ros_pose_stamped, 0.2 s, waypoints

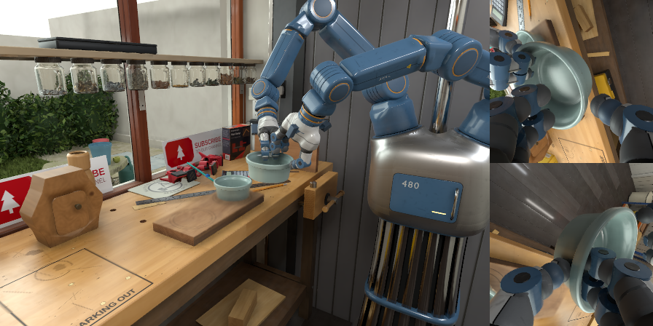R 428 -397 204, 51 37 -78, 65 43 63, 4, tips 0 -12 115, 14 16 117, -15 14 120. L 501 -302 233, -18 -51 -84, 27 79 -54, 37, tips 0 30 116, 15 -29 117, -15 -28 117. Camera 1233 47 441, -80 -53 -28, -55 83 0
right_pose: {position: {x: 0.4283, y: -0.3966, z: 0.2036}, orientation: {x: 0.440, y: 0.834, z: 0.300, w: 0.144}}
right_gripper: {position: 0.0040}
right_thumb: {thumb_x: 0.0000, thumb_y: -0.0116, thumb_z: 0.1154}
right_index: {index_x: 0.0144, index_y: 0.0163, index_z: 0.1172}
right_middle: {middle_x: -0.0147, middle_y: 0.0137, middle_z: 0.1198}
left_pose: {position: {x: 0.5005, y: -0.3017, z: 0.2335}, orientation: {x: -0.158, y: -0.946, z: 0.280, w: 0.046}}
left_gripper: {position: 0.0365}
left_thumb: {thumb_x: 0.0000, thumb_y: 0.0304, thumb_z: 0.1158}
left_index: {index_x: 0.0152, index_y: -0.0289, index_z: 0.1172}
left_middle: {middle_x: -0.0152, middle_y: -0.0285, middle_z: 0.1174}

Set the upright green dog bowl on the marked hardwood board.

right_pose: {position: {x: 0.4278, y: -0.3960, z: 0.2052}, orientation: {x: 0.440, y: 0.833, z: 0.303, w: 0.146}}
right_gripper: {position: 0.0000}
right_thumb: {thumb_x: 0.0000, thumb_y: 0.0004, thumb_z: 0.1074}
right_index: {index_x: 0.0158, index_y: 0.0057, index_z: 0.1107}
right_middle: {middle_x: -0.0166, middle_y: -0.0009, middle_z: 0.1110}
left_pose: {position: {x: 0.5064, y: -0.2849, z: 0.2725}, orientation: {x: -0.156, y: -0.945, z: 0.284, w: 0.049}}
left_gripper: {position: 0.0366}
left_thumb: {thumb_x: 0.0000, thumb_y: 0.0303, thumb_z: 0.1159}
left_index: {index_x: 0.0152, index_y: -0.0286, index_z: 0.1175}
left_middle: {middle_x: -0.0153, middle_y: -0.0283, middle_z: 0.1174}
